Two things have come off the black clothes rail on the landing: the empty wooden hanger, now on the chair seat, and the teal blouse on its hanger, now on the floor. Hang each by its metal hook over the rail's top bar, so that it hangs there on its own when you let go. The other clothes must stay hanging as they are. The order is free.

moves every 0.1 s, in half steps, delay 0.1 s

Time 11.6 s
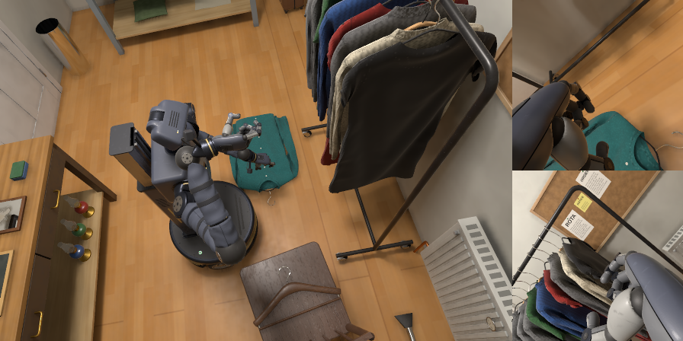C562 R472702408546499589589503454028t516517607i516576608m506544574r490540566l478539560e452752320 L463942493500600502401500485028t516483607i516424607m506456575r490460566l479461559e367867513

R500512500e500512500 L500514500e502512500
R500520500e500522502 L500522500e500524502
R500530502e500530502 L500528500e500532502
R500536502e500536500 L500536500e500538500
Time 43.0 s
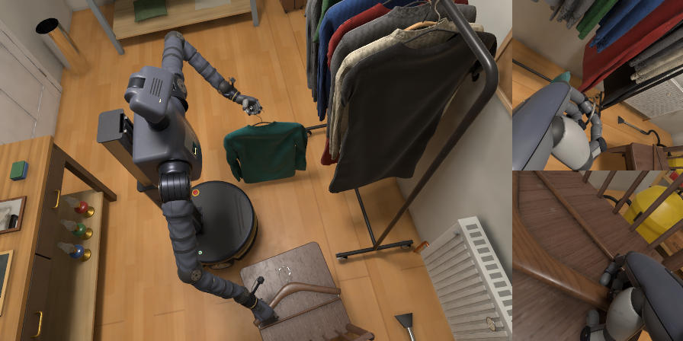C562 R467924294512599513571500430023t517519606i517571607m506544574r490540566l478539560e403810317 L462833509531526409413470462000t517460604i520450606m507456564r490458557l478459552e376759567

R500508502t499504500i500497499 Lt500504501i500498501m500499498
Rt500512498i502489496m500500498r500501498l501500498 Lm500500502r500500501l501500501
Rt501520494i503482491m500500497r500500497 Li500499500m500500504r500501503l501501503
Rt502520494i504482491m500500497l501500497 Lt502491495i502508494m500501505r500501504l501501504
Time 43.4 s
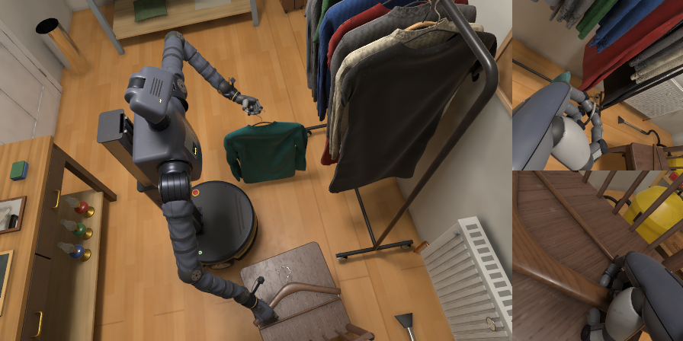C562 R467924294512599512571500430018t517522605i517567606m506544572r490541565l479539559e403811317 L463833509531526409413470462000t517463605i520448607m507456563r490457556l478458551e376758567

Rt502522493i504481490m500500497r500500497 Lt503483489i504516488r500501502l500501502
Ri504481491m500500497r500500497l501500497 Lt503481488i504517487m499500500r499500499l500500499
Rm500500497 Lt502486492i503512492m500500497r499499497
Rt502520494m500500497r500500497l500500498 Lt501491494i502508495l500499498
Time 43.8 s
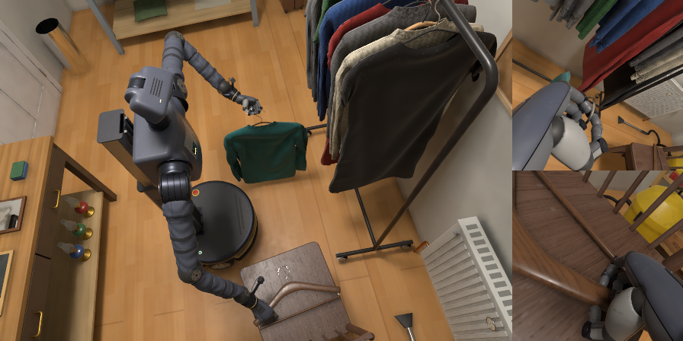C562 R467924294512598513571500430016t517525605i517567606m506544569r490540562l479539556e403811317 L463833509531526409413470462000t518461604i520450605m507456566r490458559l478459553e376758567

Rm500500497l500500498 Lt500496497i501504498m500500497r500499498l500499498
R502498500 Lt500501500i500499501m500499497r500499498l500499498
R502484502t502520493i504480490m500500497r500501498l500501498 Lt500502500i500498501m500499499l500499499
R504468502t501518493i503482491m500501498r500501498 Lm500499502r500500501l501500501
